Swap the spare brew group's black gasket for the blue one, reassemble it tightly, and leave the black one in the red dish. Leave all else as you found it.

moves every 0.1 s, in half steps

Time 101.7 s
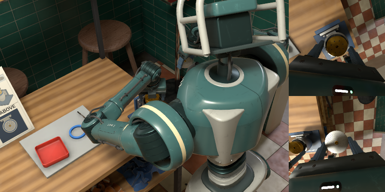C543 R536749563480596520570500572068e619709540 L498764524498595532600500504079e456720446

hold
hold
L500500500500500500460
L500500500500500500460
L500500500500500500460
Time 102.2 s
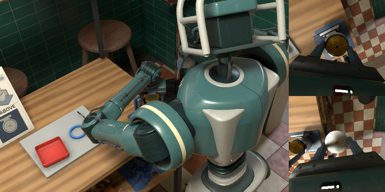C543 R536749563480596520570500572068e619709540 L498764524499595532600500504067e456720446

L500500500500500500460
L500500500500500500490
L500500500500500500490
L500500500500500500490
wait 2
L500498500
L500492500
L499484499
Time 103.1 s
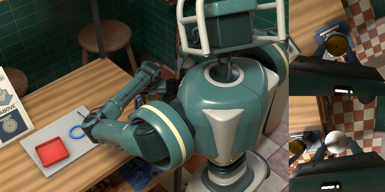C543 R536749563480596520570500572068e619709540 L498764524498595532600500504061e456719446

L491474492501498499500
L480470478501492499500
L464470460500486500500
L449478443499482501500
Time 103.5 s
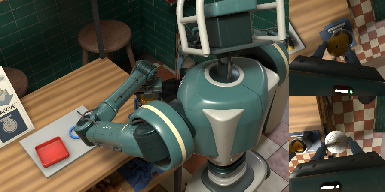C543 R536749563480596520570500572068e619709540 L493758518497595532599500512061e451718442

L439488433500478500500
L435498426500476500500
L439510431500478500500
L446524440500482500500
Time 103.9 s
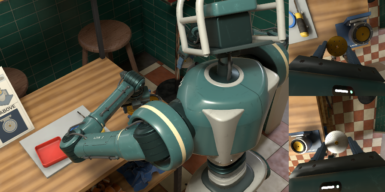C543 R535749563480596520570500572068e619709540 L479759503492595531596499528061e442719426

L459544456500488500500
L474564469500494500500
L485578481499496501500
L491582486
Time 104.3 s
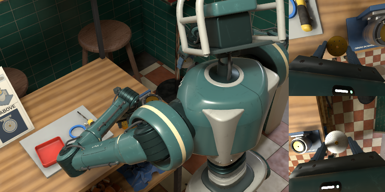C543 R536749563480596520570500572068e619709540 L474774497490595530594500533061e441723416

L493576490
L494564492
L498548496e512522487
L501532499
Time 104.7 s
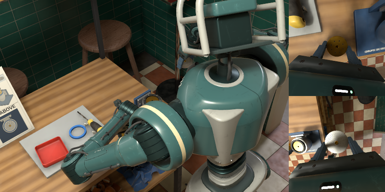C543 R535749563480596520570500572068e619709540 L473788496490595530595500533061e444728413

L501518499
L500508500
L500502500
L500498500
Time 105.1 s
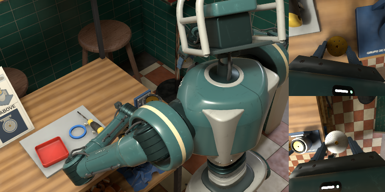C543 R535749563480596520570500572068e619709540 L473790496490595530595500533061e445729413

hold
hold
L500500500500500500523
hold
hold
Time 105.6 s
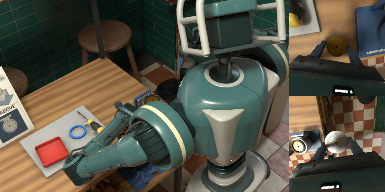C543 R536748563480596520570500572068e619709540 L473790496490595530595500533076e445729413

hold
hold
hold
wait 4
L500494500
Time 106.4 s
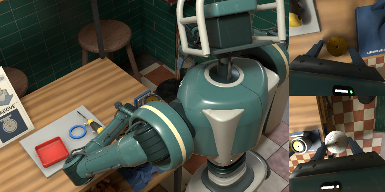C543 R536749563480596520570500572068e619709540 L473790496490595530595500533084e445729413

L500484500
L502468504
L504450507
L510432510
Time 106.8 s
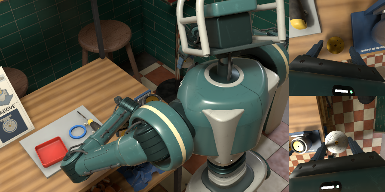C543 R536749563480596520570500572068e619709540 L473782497490595530594500533084e443727414

L510420513
L513416515
R500500500 L515416519500502500500
L523426528500506500500
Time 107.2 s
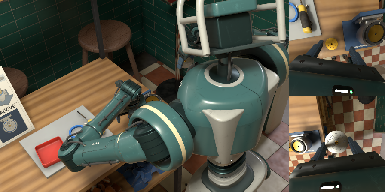C543 R536749563480596520570500572068e619709540 L477763501490595531595500532084e441721420

L535444539500510500500
L545464554500516500500
L555480567500520500500
L562494571500524500500
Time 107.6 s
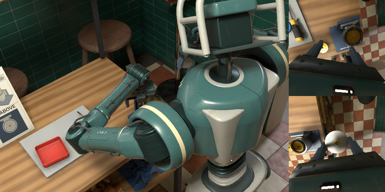C543 R536749563480596520570499572068e619709540 L487756513494595531598500519084e445718434

L562500571500524500500
L552504561501520499500
L538506544501516499500
L523508528
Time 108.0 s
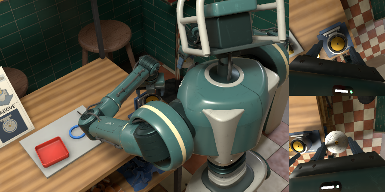C543 R536749563480596520570500572068e619709540 L497757525498595531600500505084e454716446

L512508514500504500500
hold
hold
hold
hold
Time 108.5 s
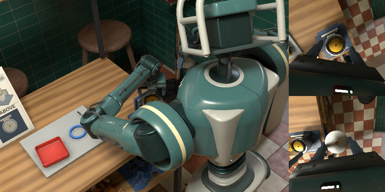C543 R536749563480596520570500572068e619709540 L498758526499595531600500504084e455716448

Re501490499 L500506500
L500514500
L500522500
L500528497
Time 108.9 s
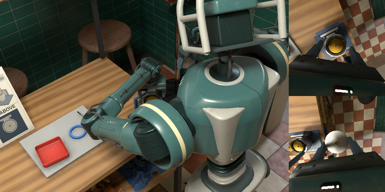C543 R536749563480596520570500572068e619708540 L498762526499595531600500504084e456716447

L499528499
L500524500
L500516500
L501508499
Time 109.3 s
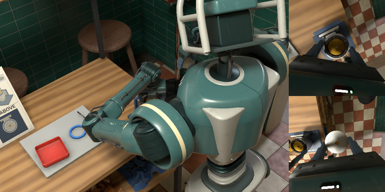C543 R536749563480596520570500572068e619708540 L498766526499595531600500504084e457718446

L500504500
hold
hold
hold
L500500500500500500460
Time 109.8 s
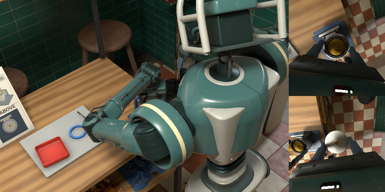C543 R536749563480596520570500572068e619708540 L498767526499595531600500504084e457719446

L500500500500500500460
L503498500501500499460
L501500499501500499460
L500500500500500500490
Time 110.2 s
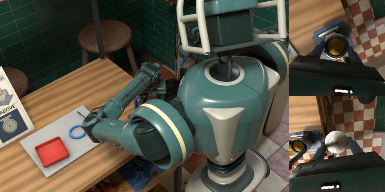C543 R536749563480596520570500572068e619708540 L498766526499595532600499504073e456719446

L500500500500500500490
L500500500500500500490
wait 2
L500498500
L497492500
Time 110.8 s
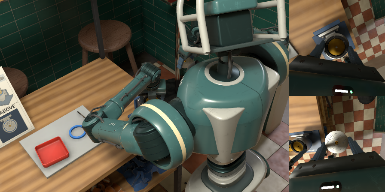C543 R536749563480596520570500572068e619708540 L498766525499595532600500504073e456719446

L496484499
L484478493500494500500
L467476485500486500500
L444480474500480500500
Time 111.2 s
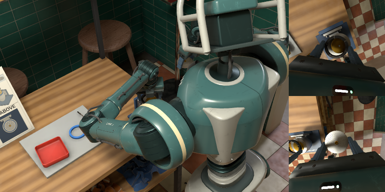C543 R536749563480596520570500572068e619708540 L495762524498595532600500509073e454717444

L423488465500472500500
L409494457499466501500
L403498454499464501500
L401500453500464500500
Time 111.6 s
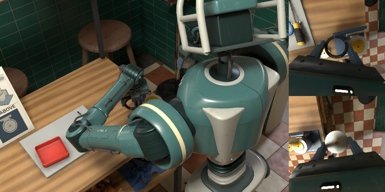C543 R536749563480596520570500572068e619708540 L476760515490595530595500533073e445716433

L400502451500462500500
L400502451499462501500
L401500453499464501500
L401500453500464500500
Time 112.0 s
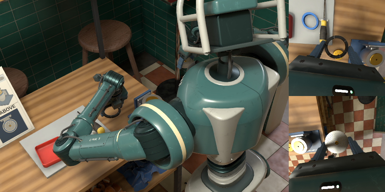C543 R536749563480596520570500572068e619708540 L454760504482595526582500558073e438715419

L401500453500462500500
L400500451499462501500
L403500451499464501500
L403500451500462500500
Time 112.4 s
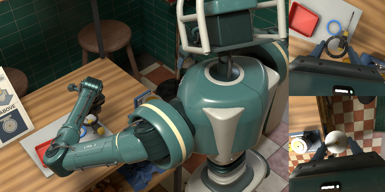C543 R536749563480596520570500572068e619708540 L433760494475595520563500578073e434712408

L400500451500462500500
L400500451500464500500
L403500451500464500500
L410508455499466501500
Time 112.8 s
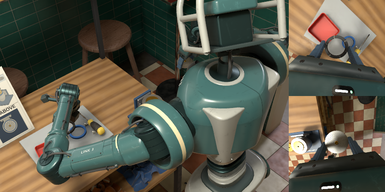C543 R536749563480596520570500572068e619708540 L411761483471595513538499592073e432710401

L423522462499472501500
L441540472500480503500
L460558478501488501500
L479566488500494500500
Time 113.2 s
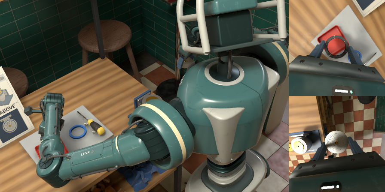C543 R536749563480596520570500572068e619708540 L397769476469595508523500597073e433711399

L489562495
L496546499
L499526499
L501512499
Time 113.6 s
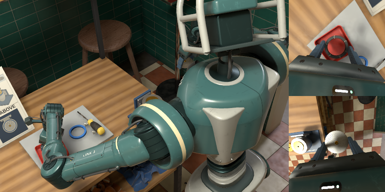C543 R536749563480596520570500572068e619708540 L396779476469595507522500598073e434714400

hold
hold
hold
L499504499
L499510499
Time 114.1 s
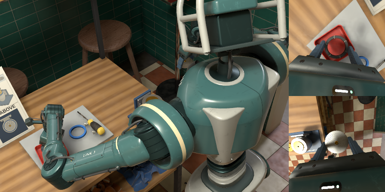C543 R536749563480596520570500572068e619708540 L396780475469595507522500598073e435715400

L500522497
L500528497
L498530496
L499526499
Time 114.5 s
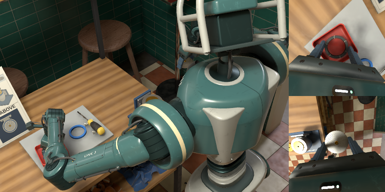C543 R536749563480596520570500572068e619708540 L395785475469595507522500598073e436717401

L500518500
L500508500
hold
hold
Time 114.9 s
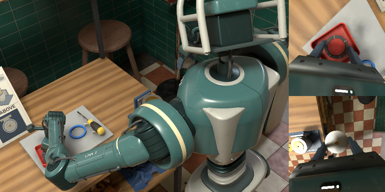C543 R536749563480596520570500572068e619708540 L395787475469595507522499598073e436717401

L501504499500500500510
L501504499500500500507
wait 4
L499502499
hold
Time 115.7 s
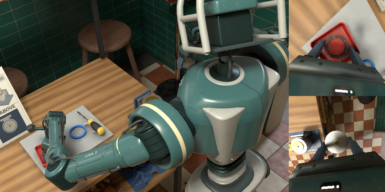C543 R536749563480596520570500572068e619708540 L396788475469595507522500598079e436718401

L499496499
L499484499
L502470504
L504458507500498500500
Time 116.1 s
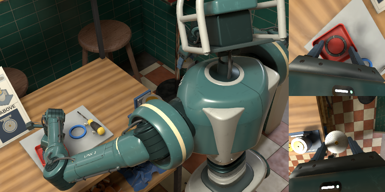C543 R536749563480596520570500572068e619708540 L396783475469595507522499598080e436716401

L515456517500492500500
L526460533500486500500
L539472551500480500500
L551488565500474500500
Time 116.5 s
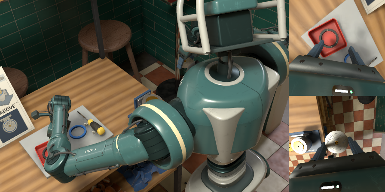C543 R536749563480596520570499572068e619708540 L402776484468595504510499600080e435715406

L558496575499470501500
L560500574499470501500
L554502565500474500500
L542504551500478500500
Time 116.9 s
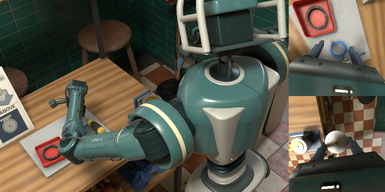C543 R536749563480596520570499572068e619708540 L415776499468595497489500599080e441718424

L528504535500486500500
L515504519500494500500
L504502507500498500500
hold
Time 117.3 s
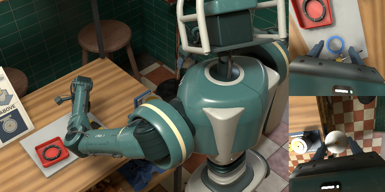C543 R536749563480596520570500572068e619708540 L417776502468595495484500599080e445718430

hold
hold
L500506500500500500506
L500512500
L503522500
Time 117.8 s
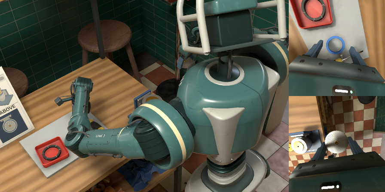C543 R536749563480596520570500572068e619708540 L417778502468595495484500599086e445719431

L503528500
L501534499
L500536500
L500532500
